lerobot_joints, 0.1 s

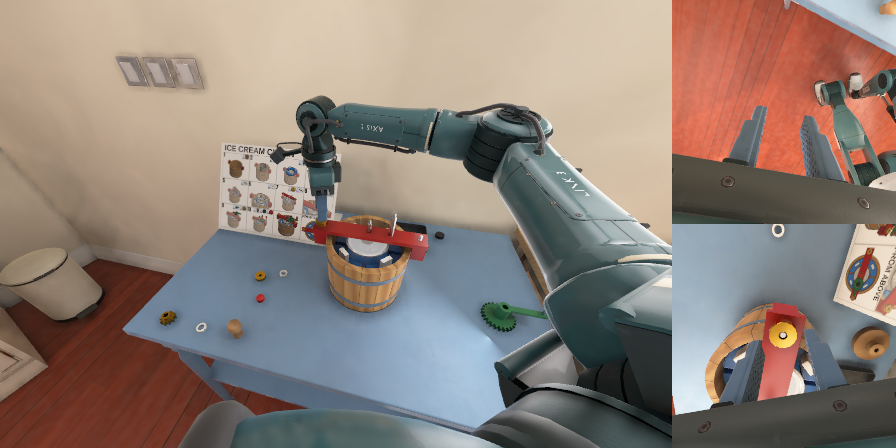R joints 98 32 -96 77 -83 90 148, 547 -181 232, 0 1 -100, 97 -23 0, 40. L joints 122 69 -101 111 107 -104 16, 387 331 331, 0 0 -100, -44 -90 0, 34. Torso joints 363. Base. Head -23 39. Camera 108 -33 562, 72 -30 -63, -39 -92 0
{"right_j1.pos": 98.3, "right_j2.pos": 32.5, "right_j3.pos": -95.6, "right_j4.pos": 77.2, "right_j5.pos": -82.6, "right_j6.pos": 90.3, "right_j7.pos": 147.8, "right_grip.pos": 37, "left_j1.pos": 122.1, "left_j2.pos": 69.4, "left_j3.pos": -101.2, "left_j4.pos": 110.8, "left_j5.pos": 107.3, "left_j6.pos": -103.7, "left_j7.pos": 16.5, "left_grip.pos": 31, "t1.pos": 362.8, "forward.pos": 0.0, "left.pos": 0.0, "turn_left.pos": 0.0, "pan.pos": -23.0, "tilt.pos": 38.9}

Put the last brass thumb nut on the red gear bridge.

{"right_j1.pos": 99.0, "right_j2.pos": 32.3, "right_j3.pos": -95.3, "right_j4.pos": 76.9, "right_j5.pos": -82.1, "right_j6.pos": 91.2, "right_j7.pos": 147.7, "right_grip.pos": 37, "left_j1.pos": 122.1, "left_j2.pos": 69.4, "left_j3.pos": -101.2, "left_j4.pos": 110.8, "left_j5.pos": 107.3, "left_j6.pos": -103.7, "left_j7.pos": 16.5, "left_grip.pos": 31, "t1.pos": 362.8, "forward.pos": 0.0, "left.pos": 0.0, "turn_left.pos": 0.0, "pan.pos": -22.9, "tilt.pos": 38.9}
